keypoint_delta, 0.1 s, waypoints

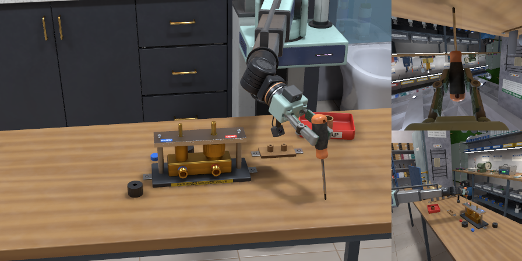R 261 645 1212, 54 30 -79, 83 0 56, 32. Base. Camera 798, -1 46 89, 100 2 0

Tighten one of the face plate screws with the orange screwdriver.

R508467486483572534476572529 B500500500
